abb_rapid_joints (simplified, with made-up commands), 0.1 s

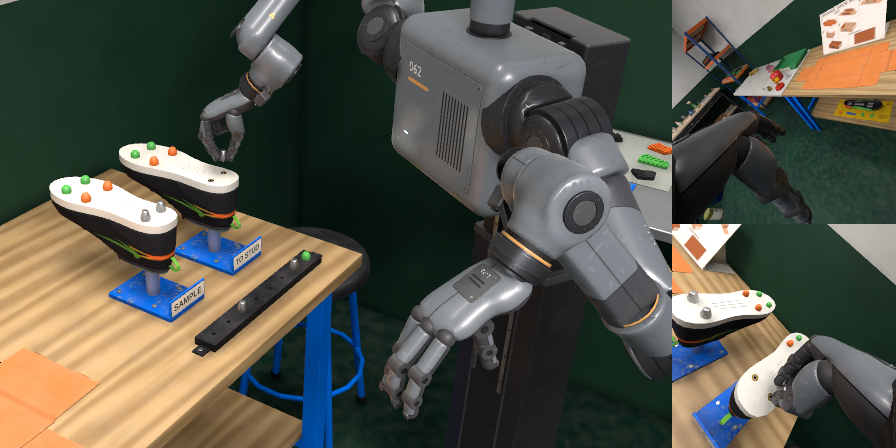R joints 35 140 -68 142 -129 35 -83, 318 -434 224, 1 0 -100, 77 -64 1, 8, tips 17 32 123, 24 54 125, 6 60 124, -14 43 57. L joints -6 50 42 131 64 -102 10, 413 472 382, 0 0 -100, -100 0 0, 96, tips 17 13 122, 29 -106 123, 6 -107 125, -18 -107 121. Torso joints 749. Base. Camera 879 1078 978, -42 -77 -49, -89 45 5
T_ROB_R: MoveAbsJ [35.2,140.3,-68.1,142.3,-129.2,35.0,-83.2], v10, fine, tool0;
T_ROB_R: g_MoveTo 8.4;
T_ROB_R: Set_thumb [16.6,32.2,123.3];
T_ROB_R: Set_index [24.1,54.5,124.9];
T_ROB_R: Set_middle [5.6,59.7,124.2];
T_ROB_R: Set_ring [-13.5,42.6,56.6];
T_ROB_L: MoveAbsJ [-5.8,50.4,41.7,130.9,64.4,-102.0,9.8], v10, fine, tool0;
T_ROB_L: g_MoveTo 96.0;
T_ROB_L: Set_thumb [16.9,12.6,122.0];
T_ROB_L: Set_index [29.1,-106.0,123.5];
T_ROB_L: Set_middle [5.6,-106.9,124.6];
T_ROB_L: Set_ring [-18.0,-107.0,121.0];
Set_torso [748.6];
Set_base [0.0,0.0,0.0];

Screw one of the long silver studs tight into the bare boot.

T_ROB_R: MoveAbsJ [35.0,141.5,-67.6,142.4,-127.4,34.1,-84.5], v60, fine, tool0;
T_ROB_R: g_MoveTo 0.0;
T_ROB_R: Set_thumb [16.7,38.3,121.9];
T_ROB_R: Set_index [24.1,52.1,124.1];
T_ROB_R: Set_middle [5.6,55.4,122.6];
T_ROB_R: Set_ring [-13.5,42.6,57.5];
T_ROB_L: MoveAbsJ [-5.7,50.5,41.5,131.0,64.4,-102.0,9.9], v10, fine, tool0;
